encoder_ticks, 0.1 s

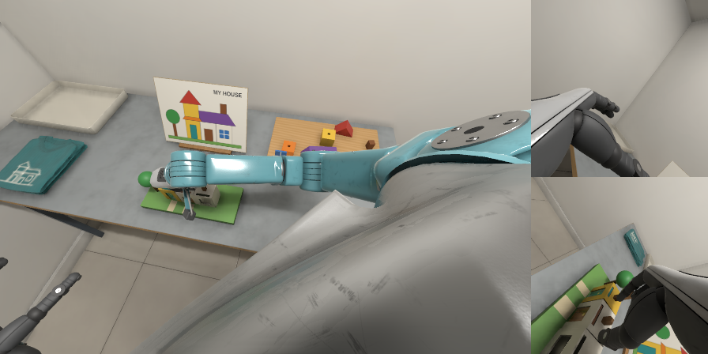R joints 38 15 -58 103 8 -75 14, 478 -25 132, 25 -23 -94, 74 67 3, 35, tips 15 11 124, 15 79 125, 7 44 67. L joints -36 26 1 131 46 12 52, 366 232 277, 69 -73 -1, -71 -66 -25, 96, tips 15 12 123, 21 -106 124, 4 -106 125. Torso joints 380. Base. Head -38 58. Camera 99 -42 642, 42 -33 -85, -62 -79 0
2475,2222,1390,3220,2138,1194,2206,35,15,11,124,15,79,125,7,44,67,1636,2344,2061,3537,2572,2183,2639,96,15,12,123,21,-106,124,4,-106,125,380,0,0,2048,1615,2709

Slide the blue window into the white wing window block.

2493,2268,1427,3308,2192,1131,2188,36,15,11,124,15,81,125,7,44,73,1636,2343,2061,3538,2571,2182,2638,96,15,12,123,21,-106,124,4,-106,125,380,0,0,2048,1615,2709
